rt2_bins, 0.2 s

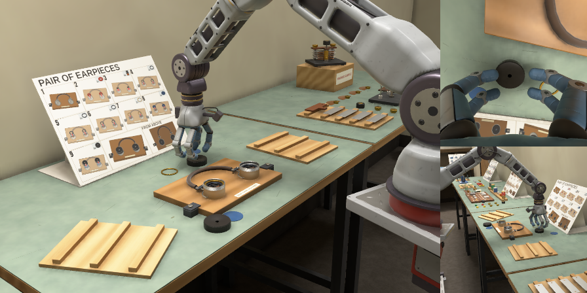R 432 -643 847, 0 0 -100, 85 53 0, 45, tips 18 -30 131, 18 31 131, -18 31 131, -18 -31 132. Camera 1047 502 1336, -49 -80 -34, -85 53 -2

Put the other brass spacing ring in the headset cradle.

0 154 132 134 128 128 108 164 128 126 129 128 127 128 128 128 128 128 129 128
